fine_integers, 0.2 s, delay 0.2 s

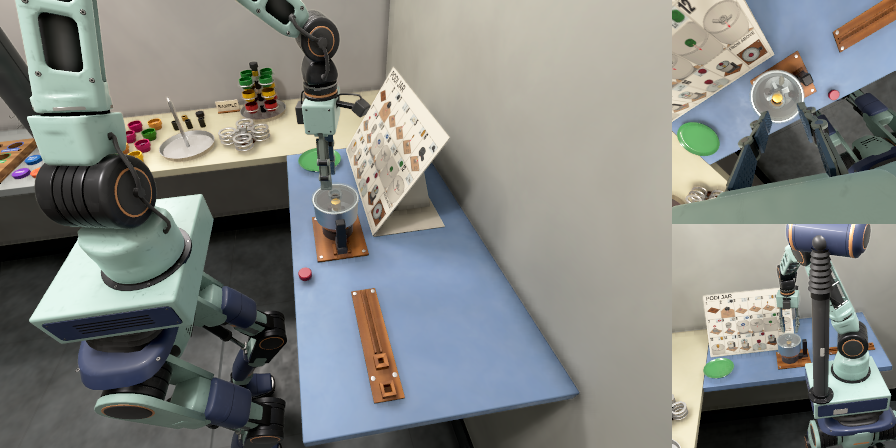R 377 195 1005, 0 0 -100, -25 -97 0, 48. Base. Camera 335 -406 1435, 6 71 -70, 99 -14 -5
37729,19489,100545,31136,-3979,-6,4785,0,0,0

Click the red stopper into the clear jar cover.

37562,19354,100660,31171,-3988,51,4785,-3536,-2347,59
